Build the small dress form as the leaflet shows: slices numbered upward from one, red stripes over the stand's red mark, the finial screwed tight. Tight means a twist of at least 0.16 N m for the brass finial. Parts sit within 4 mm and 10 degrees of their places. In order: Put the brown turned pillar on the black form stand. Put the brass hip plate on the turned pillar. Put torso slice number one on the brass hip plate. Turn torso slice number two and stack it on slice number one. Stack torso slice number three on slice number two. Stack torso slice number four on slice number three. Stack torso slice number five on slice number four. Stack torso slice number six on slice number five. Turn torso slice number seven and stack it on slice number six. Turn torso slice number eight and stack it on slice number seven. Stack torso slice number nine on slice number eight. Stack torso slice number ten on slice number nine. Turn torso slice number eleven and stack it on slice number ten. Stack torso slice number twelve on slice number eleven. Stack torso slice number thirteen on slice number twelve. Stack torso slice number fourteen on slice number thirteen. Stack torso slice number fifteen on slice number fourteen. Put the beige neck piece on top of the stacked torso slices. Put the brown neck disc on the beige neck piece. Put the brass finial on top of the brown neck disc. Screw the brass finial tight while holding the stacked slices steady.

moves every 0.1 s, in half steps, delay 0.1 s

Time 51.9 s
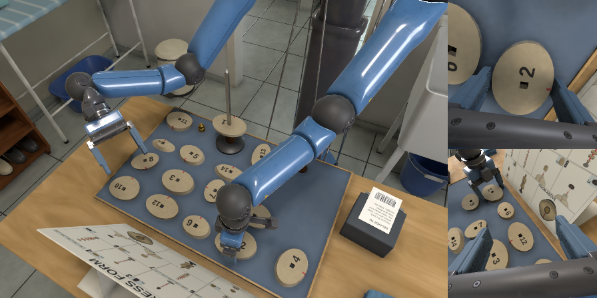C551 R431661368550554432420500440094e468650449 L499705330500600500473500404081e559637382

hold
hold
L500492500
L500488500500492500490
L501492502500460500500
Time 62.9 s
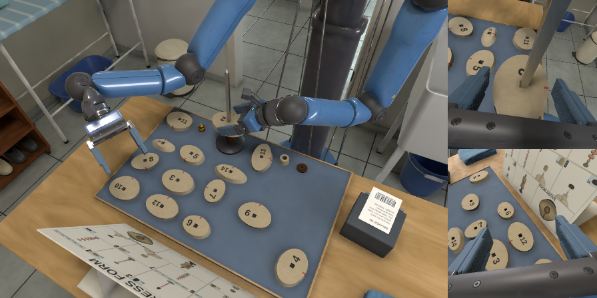C551 R431661368550554432420500440094e468650449 L496676418427555541549500587092e606673425

L535464465
L517470445503496497500
L496482425505494496500
L469498418
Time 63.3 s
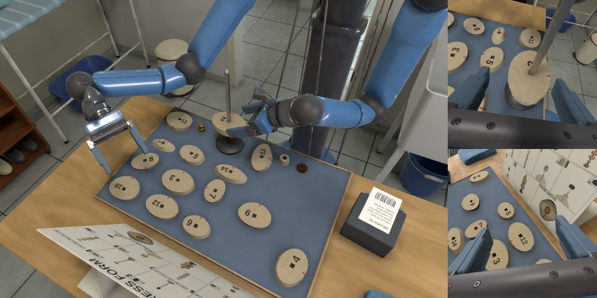C551 R432661369550554432420500440094e468650449 L502669408427556540547498588092e606673424

L447512418501502502500
L433522426500504504500
L426530438501504506500
L418534452499504507500
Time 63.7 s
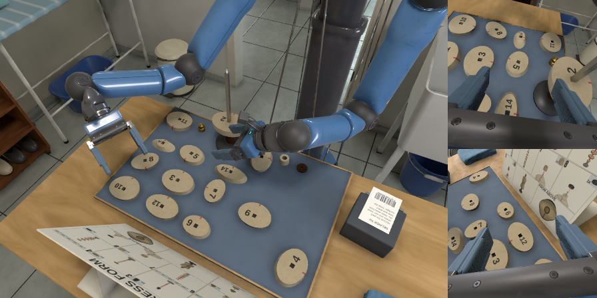C551 R431661368550554432420500440094e468650449 L490672391427554542548498588092e594670413

L414538461497504508500
L411540471495502509500
L408544479497500508500
L408546488496498506500
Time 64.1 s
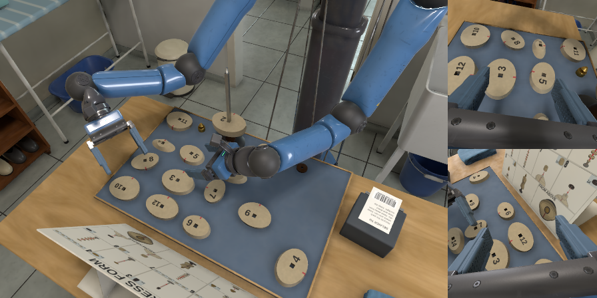C551 R431661368550554432420500440094e468650449 L471681383425550543551502586092e581664405

L415546495494496502500
L439540500
L464532502
L484518503498498501500
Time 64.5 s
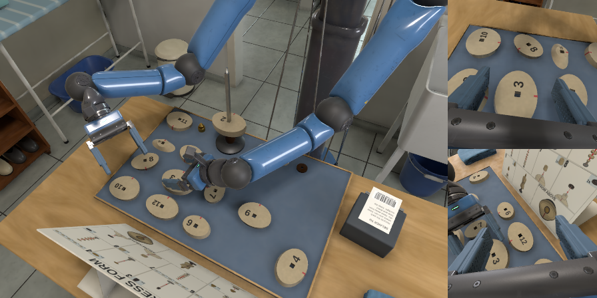C551 R431661368550554432420500440094e468650449 L455690382424550541550504587092e568655400

hold
hold
hold
L499522503500498500495
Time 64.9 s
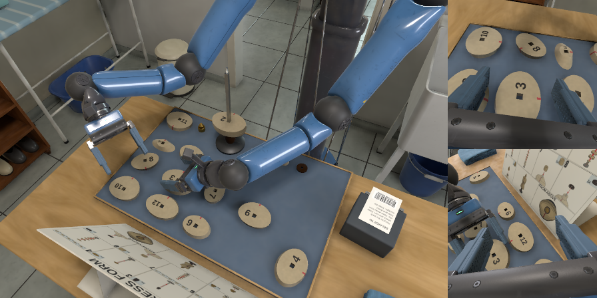C551 R431661368550554432420500440094e468650449 L454692382423550541549505587092e567654400

L499542503
L501544502
L500536500
L500520500
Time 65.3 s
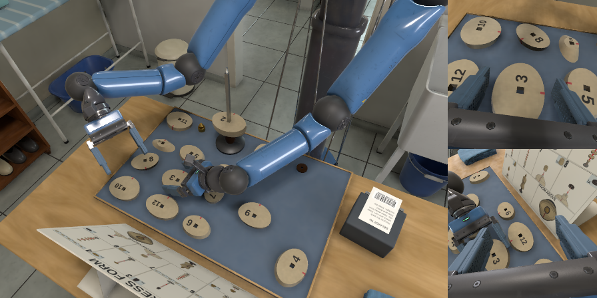C551 R431661368550554432420500440094e468650449 L454700382423549540548505587088e566653399

hold
hold
L501500502499500498487
hold
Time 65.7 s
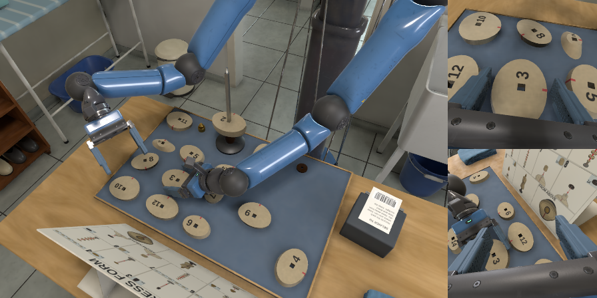C551 R431661368550554432420500440094e468650449 L454701382423550540548505587081e565653399

L500500500500500500500
hold
L500500500500500500495
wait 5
L500502500
hold
hold
L500482500
L503460501
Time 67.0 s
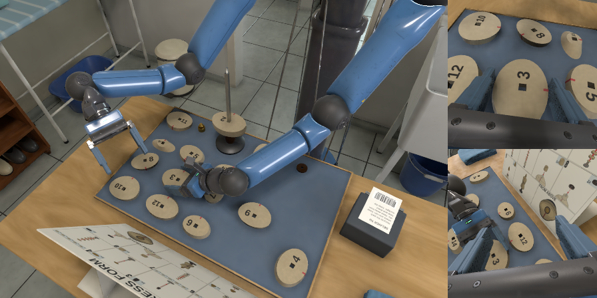C551 R431661368550554432420500440094e468650449 L454701382423550540549505587078e565653399

L512434508504502498500
L522416516506502498500
L524406520506502498500
L520402522
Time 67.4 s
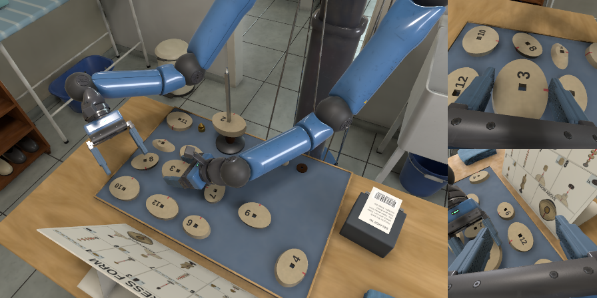C551 R431661368550554432420500440094e468650449 L456688384424550541549503587078e569656401

L518400521503502501500
L518402523
L519400524502502504500
L521400528500502504500
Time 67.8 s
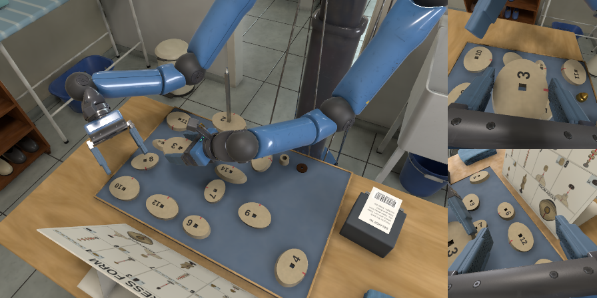C551 R431661368550554432420500440094e468650449 L461667388424550542549501587078e571658403

L524402531500500504500
L529406531500500504500
L533410536498500505500
L537414541498500505500
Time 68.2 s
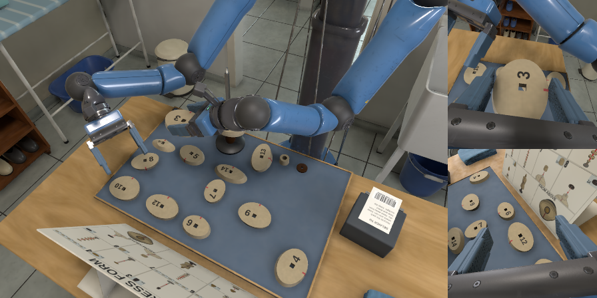C551 R431661368550554432420500440094e468650449 L466646394423547542549503587078e571659404

L543420545
L549424548499502503500
L557434552
L565448555498500501500
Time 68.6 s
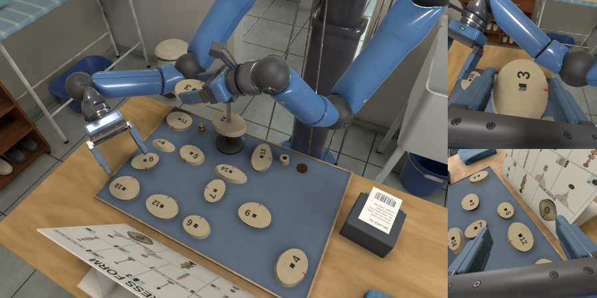C551 R431661368550554432420500440094e468650449 L475628404421546541549506587078e571659406

L572468556498500496500
L573486553499500494500
L557504541499500494500
L534518524499500494500
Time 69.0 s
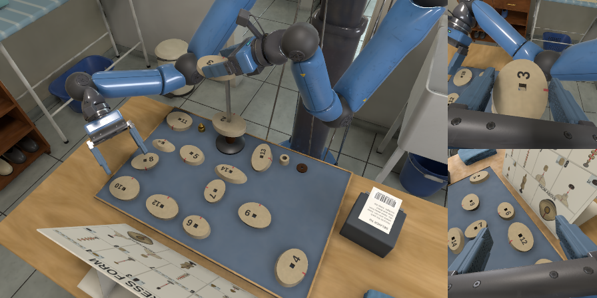C551 R431661368550554432420500440094e468650449 L491620415421548539548506588078e573661409

L516514511
hold
L500500500
hold
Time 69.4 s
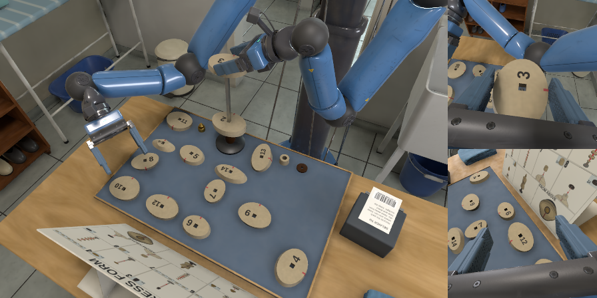C551 R431661368550554432420500440094e468650449 L495622419423550539548505588078e576663412

L500500500
L497502503
L493508505
L495518504
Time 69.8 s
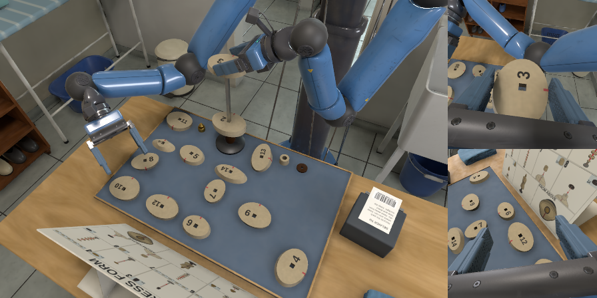C551 R431661368550554432420500440094e468650449 L495623419423550539548505588078e576663412

L499526503
L501530502
L502536499
L502554499
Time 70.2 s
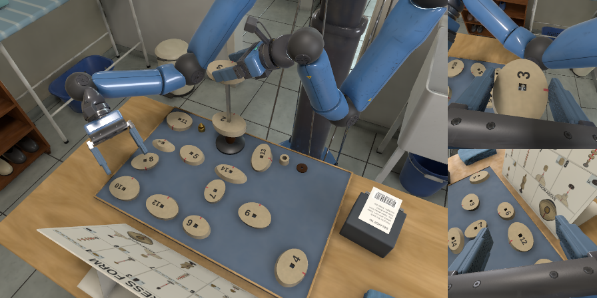C551 R431661368550554432420500440094e468650449 L494629420423550539548505588078e580665414

L500574500
L500590500
L502602499
L502606499
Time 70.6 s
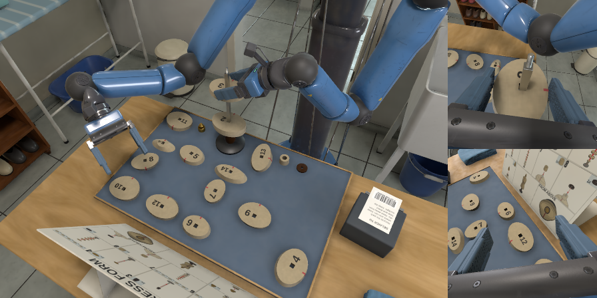C551 R431661368550554432420500440094e468650449 L494646419423550540548505587078e592670419

L500604500
L500592500498500501500
L500576500
L502554499500500500500
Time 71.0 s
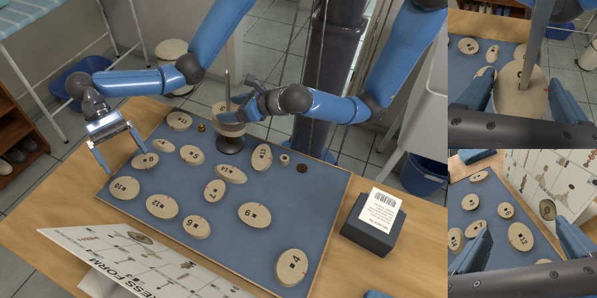C551 R431661368550554432420500440094e468650449 L494668419423550539548506587078e605673425

L502532499500500500515
L500514500
L500504500
hold
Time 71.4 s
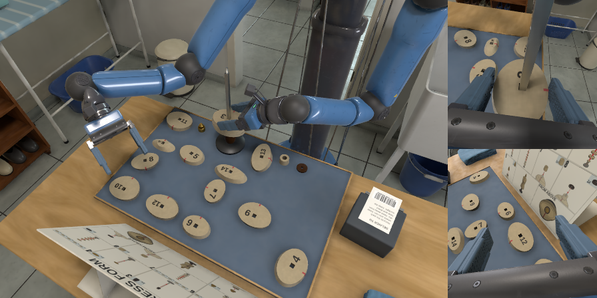C551 R431661368550554432420500440094e468650449 L494674419423550539548506587078e608674426

hold
hold
hold
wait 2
R498482486499492507494 L515486494
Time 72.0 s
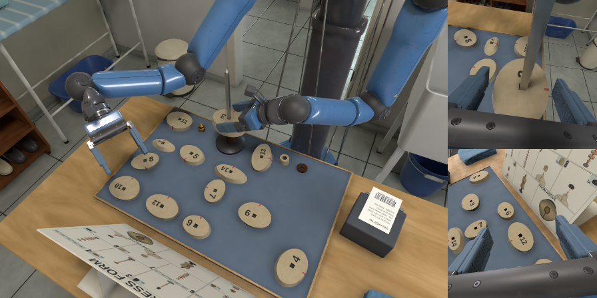C551 R431661368550554432420500440094e468650449 L494674419423550539548506587093e608674426

R496464471496482517500 L530474483
R498446455492472527500 L540468472
R502434440491466534500 L545468463502498499500
R511426434489462540500 L547476443501492497500
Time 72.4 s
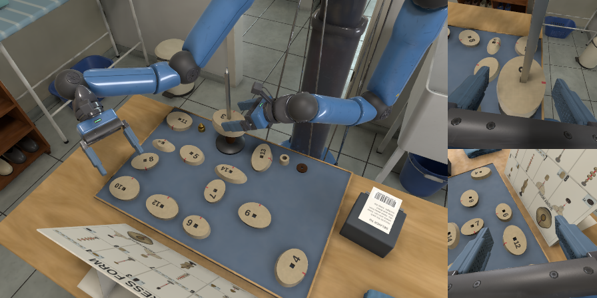C551 R431654363552558437429488431088e464643443 L500670416423550539548506587093e610674427

R517426434488458542500 L549486422499486498500
R526430434488454542500 L551494411499482498500
R537434434488454542500 L553500410500482496500
R546438434486452543500 L557502410500480496500
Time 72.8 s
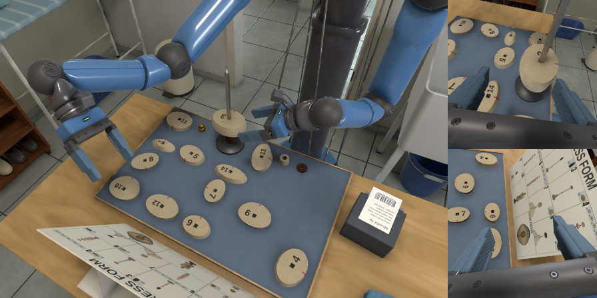C551 R434639348551569448461464415088e461626428 L511666400420551532540505592093e612674427

R553444436487450545500 L560502411501480497500
R560450437487446545500 L563504414501480497500
R564456437485444546500 L568506416501478497500
R570466439485442546500 L573506423501478497500
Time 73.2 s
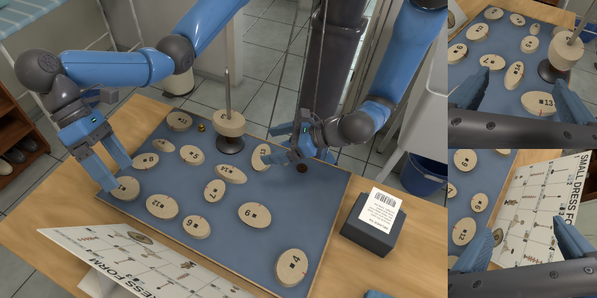C551 R446626334544580459510450414088e466612414 L524667381417552521526503596093e613674426

R575474442485438546500 L577506425501478497500
R581482445486436548500 L581506430501478497500
R584490446486434548500 L585506435501478497500
R587500449488432549500 L588506440501478497500
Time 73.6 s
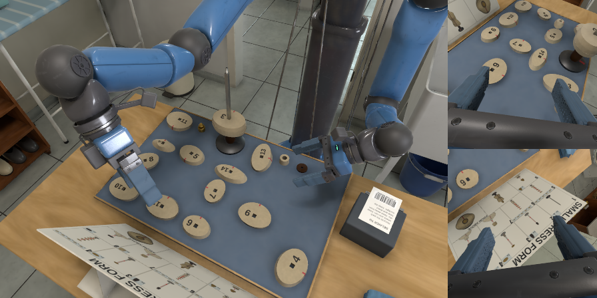C551 R462621321531589467564455437088e478603403 L541668365416553508510502599093e614674427

R587508454488430549500 L592506445501478497500
R586518456490428548500 L595506452501476497500
R584526462493428549500 L597504458500476500500
R581532465494428551500 L598504464500478500500
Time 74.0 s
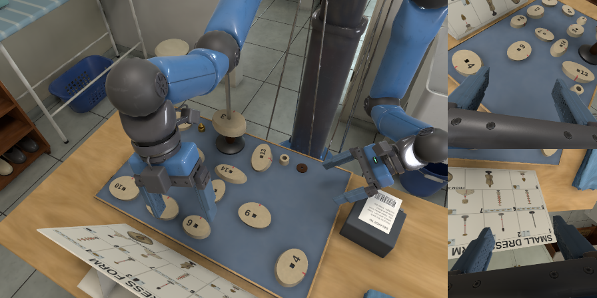C551 R481623310513595471597482485088e494601396 L561669353416554494493501600093e615674427

R579540470495428550500 L595504472502478499500
R577548476500428550500 L575504483502482499500
R572552480500428550500 L550502489499488498500
R567556484502428551500 L524502494499494498500
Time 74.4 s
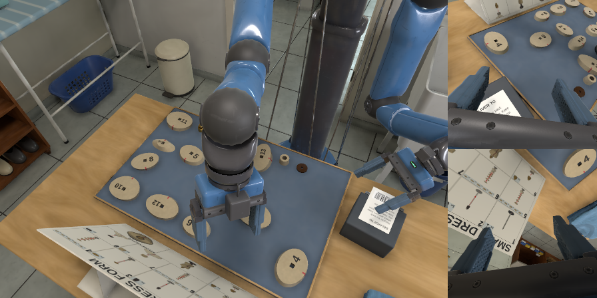C551 R498631303493595470590519539088e511607394 L580670347418554482478500598093e615674428

R564562488505430552500
R562566493507432551500 L500500500
R558568497510432552500
R554572503510432554500
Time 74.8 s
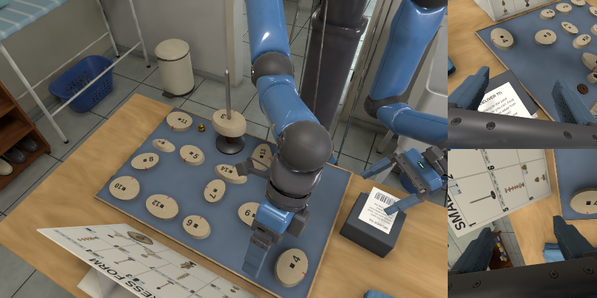C551 R513645300473590464544544578088e525617397 L583670346419555479476500597093e615674428

R550576509513432555500
R545580513516434556500
R542580517516436556500
R538584523516438556500
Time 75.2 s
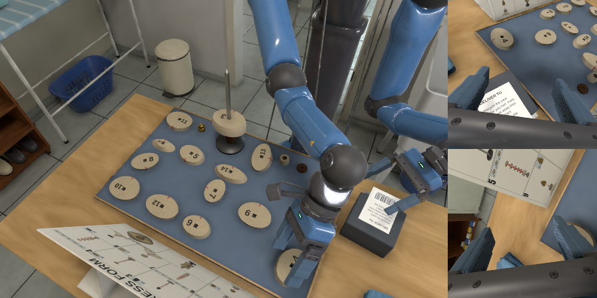C551 R524662302458579455480540589088e534631405 L583670346419555479476500597093e615674428

R532588530517440556500
R525588533516444552500
R519586533515450546500
R512568528512464534500
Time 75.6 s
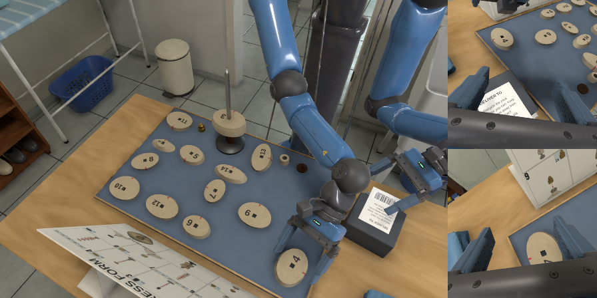C551 R531681308451566443431510572088e538646418 L583670346419555479476500597093e615674428

R505546517507480521500
R501524508501492508500
hold
R500498500500500500500
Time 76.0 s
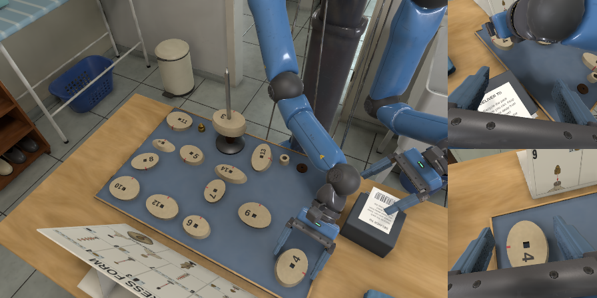C551 R533692312450561438419493558088e538652424 L583670346419555479476500597093e615674428

hold
R500502500
R499520503
R496538506
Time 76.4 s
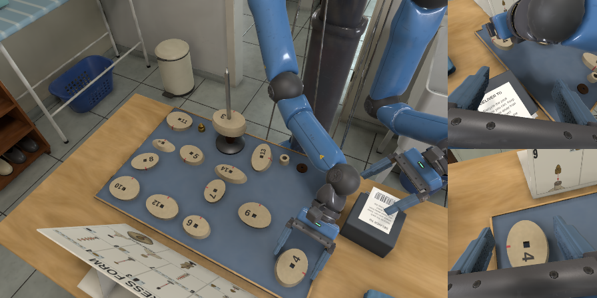C551 R533692312450561438419493558088e538652424 L583670346419555479476500597093e615674428

R497542503
R498536501
R500520500
hold
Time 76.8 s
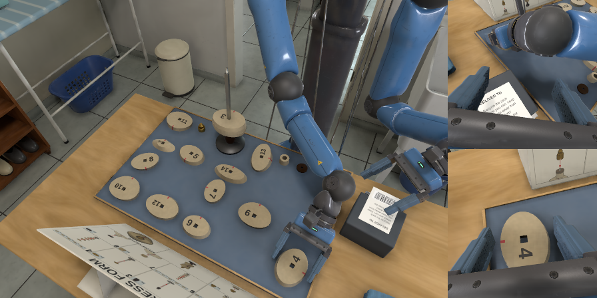C551 R532700312450561438419493558088e538652424 L583670346419555479475500597093e615674428

hold
R501498502500500500482
hold
R500500500
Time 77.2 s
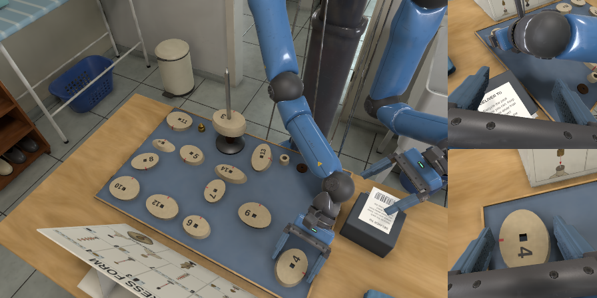C551 R532701313450561438419493558088e538652424 L583670346419555479476500597093e615674428

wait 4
R500498500500500500495
hold
hold
hold
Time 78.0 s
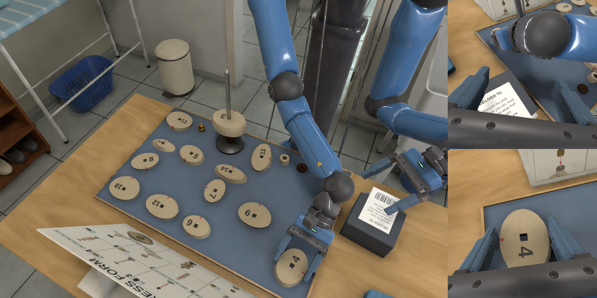C551 R532701312450561438419493558073e538651424 L583670346419555479476500597093e615674428

hold
R501482502499502498500
R499464503498506494500
R496462506493518479500
R494470511486532462500
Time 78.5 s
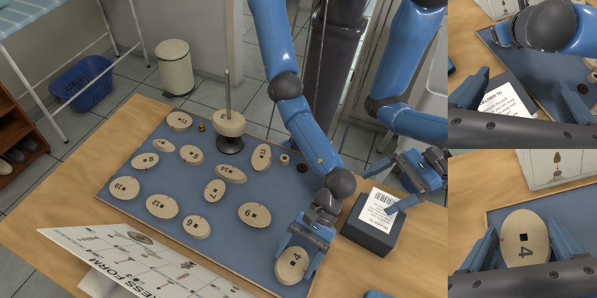C551 R532696313451562439421497561073e538652425 L583670346419555479476500597093e615674428

R494476516482544449500
R495480519481552441500
R498480520480556439500
R502480521480558439500
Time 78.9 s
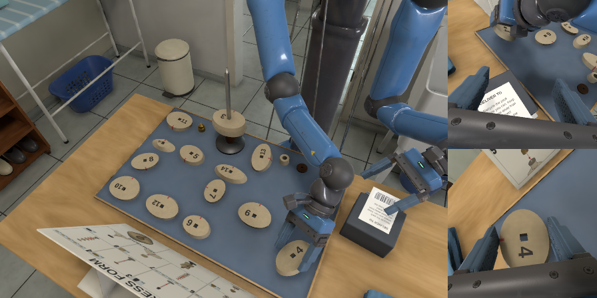C551 R531691316458573446453534581073e536653425 L583670346419555479476500597093e615674428

R507478521482560438500
R510478522485560439500
R511476521486560438500
R516472521488560438500
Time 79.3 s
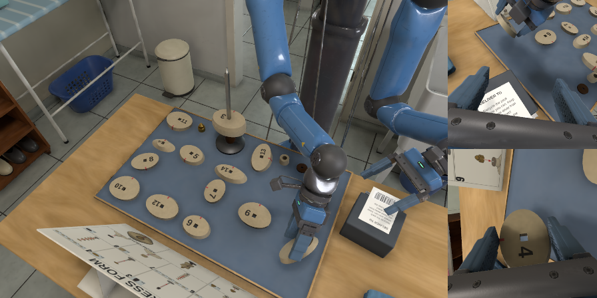C551 R533686321471583451513554583073e533654426 L583670346419555479476500597093e615674428

R519468524491562439500
R520466526492562440500
R523464527494562441500
R525460528498564440500
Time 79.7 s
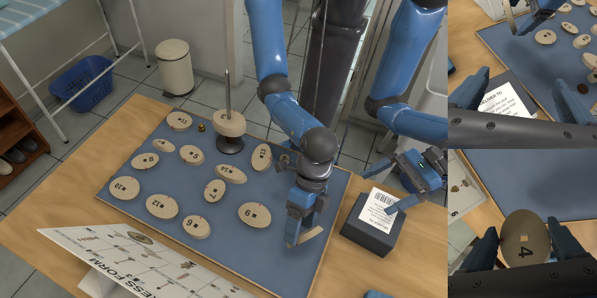C551 R537679327489588454570539559073e531655427 L583670346419555479476500597093e615674428

R526456530502564438500
R527456532504564439500
R530454535507562440500
R532450539510562441500
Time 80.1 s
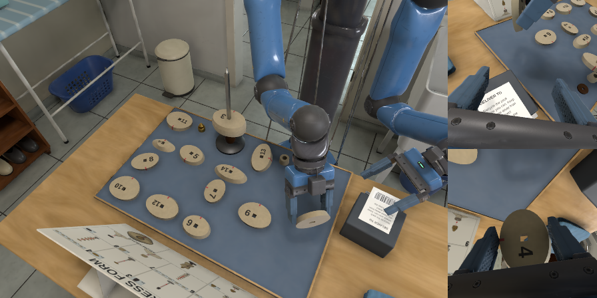C551 R543670333509589456599498517073e528656428 L583670346419555479476500597093e615674428

R533448542512562442500
R535450541515560444500
R536452543518556446500
R537452545521554447500
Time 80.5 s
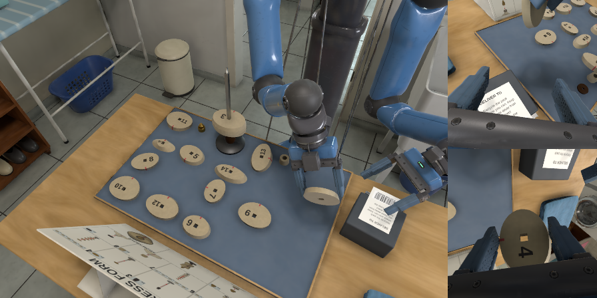C551 R551658343527586456586458470073e527658430 L583670346419555479476500597093e615674428

R538452547522554449500
R540454548524552450500
R543456549526550450500
R546458550527550451500
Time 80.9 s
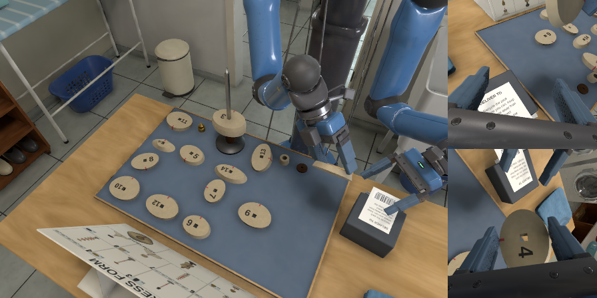C551 R559648353541580457546441434073e527659432 L583670346419555479476500597093e615674428

R548460551530548452500
R550460550531544452500
R550462550532544453500
R553464551534542453500
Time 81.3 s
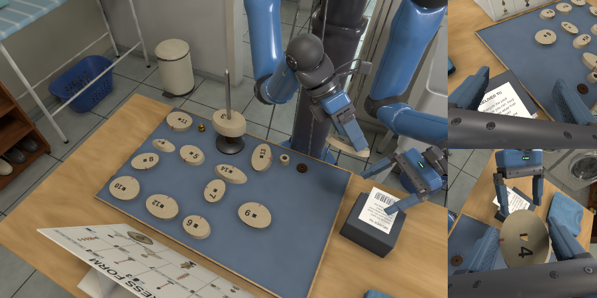C551 R569639364554573457497451413073e529661435 L583670346419555479476500597093e615674428

R557464552536540452500
R556466550537536454500
R545474539531526465500
R533482527520518476500
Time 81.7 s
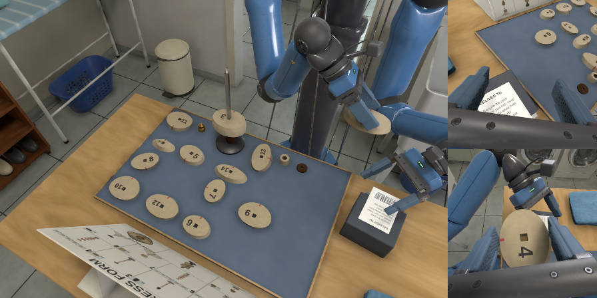C551 R581632375564564458459482410073e532663439 L583670346419555479476500597093e615674428

R517490514510508487500
hold
R500500500502500499500
hold
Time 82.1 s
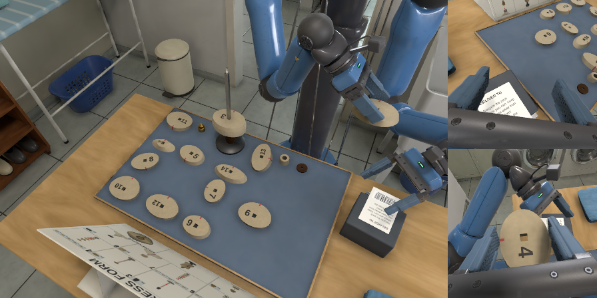C551 R585630378567561459453492412073e533663441 L583670346419555479476500597093e615674428

hold
hold
B499497500
B497491500
B494484500
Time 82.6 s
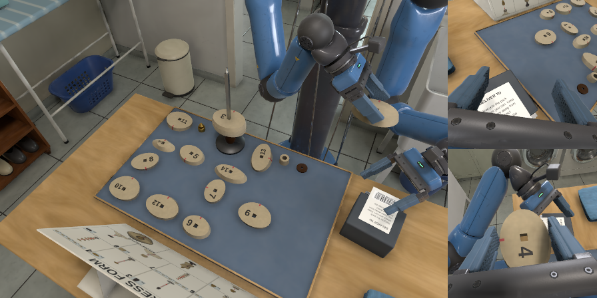C551 R584630378567562459453492412073e533663441 L583670347419554479476500597093e615674428

L496496506500500500500 B491477500
L496496506 B488471499
B486466499
B484461500
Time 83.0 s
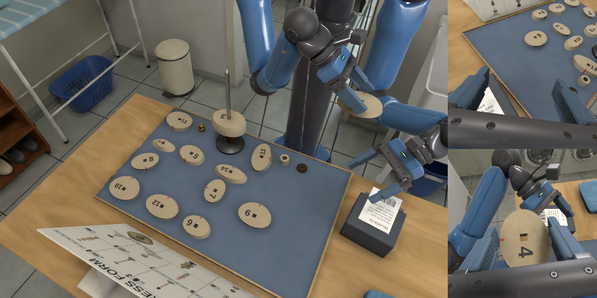C551 R577630387567562459453492412073e526663449 L575670356419554480476500597093e609674436

B482457500
B481453500
B480450499
B479449499
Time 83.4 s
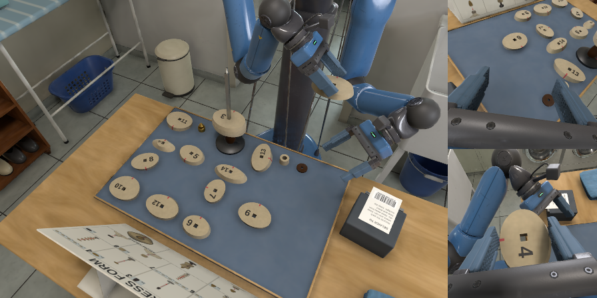C551 R564630404567562459453492412073e514663464 L562670372419554480476500597093e596674452

B479448500
B479447500
B479447499
B479450499
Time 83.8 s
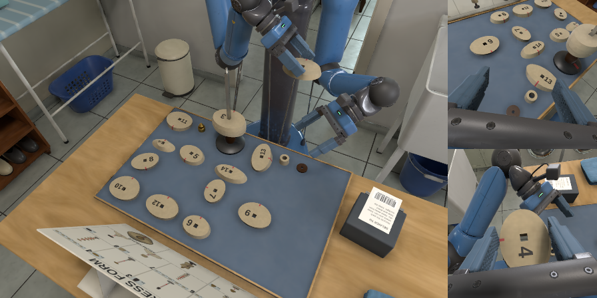C551 R547630423567561458453492412073e498663484 L546670392419554480476500597093e580674471

B480452500
B482455500
B484459499
B485464499
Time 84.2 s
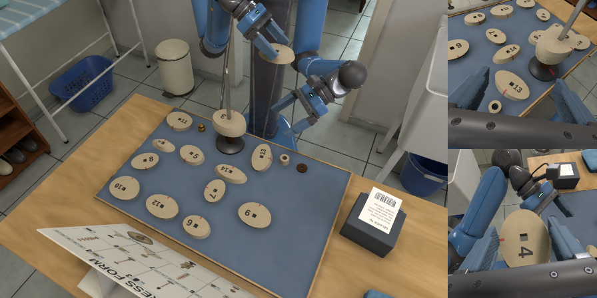C551 R533630441567561458453492412073e484663502 L531670410419554480476500597093e566674489

B487469500
B490474500
B492480500
B495487500
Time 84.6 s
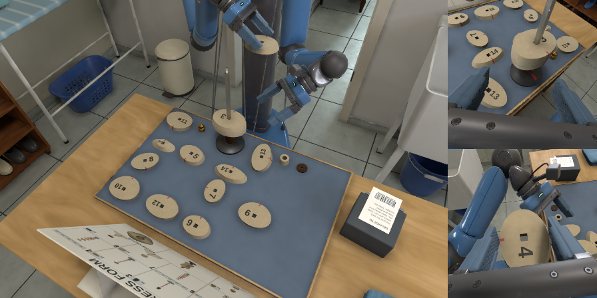C551 R524630452567561458453492412073e474663514 L522670421419554480476500597093e556674501

hold
hold
hold
hold
